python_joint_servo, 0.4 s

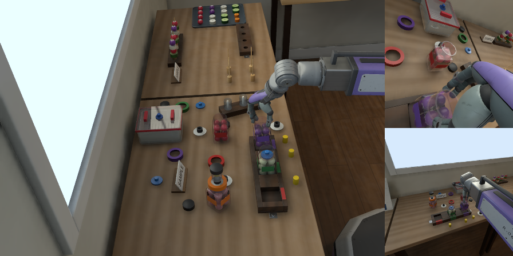R joints 23 95 56 -20 -74 46, 591 -272 132, -6 13 -99, 40 -90 -15, 42, tips 15 17 122, 24 74 123, 6 74 123, -8 29 65, -17 31 57. Torso joints 684. Base. Camera 1133 753 1071, -22 -74 -64, -93 35 -9
arm.servo_j([0.394, 1.650, 0.056, -0.348, -1.288, 0.795])
arm.gripper.move(0.042)
arm.move_thumb(0.015, 0.017, 0.122)
arm.move_index(0.024, 0.074, 0.123)
arm.move_middle(0.006, 0.074, 0.123)
arm.move_ring(-0.008, 0.029, 0.065)
arm.move_little(-0.017, 0.031, 0.057)
torso.move(0.684)
base.move(0.000, 0.000, 0.000)

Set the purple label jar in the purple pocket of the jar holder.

arm.servo_j([0.395, 1.642, 0.056, -0.358, -1.273, 0.798])
arm.gripper.move(0.027)
arm.move_thumb(0.017, 0.047, 0.112)
arm.move_index(0.023, 0.058, 0.120)
arm.move_middle(0.006, 0.056, 0.118)
arm.move_ring(-0.008, 0.029, 0.064)
arm.move_little(-0.017, 0.031, 0.058)
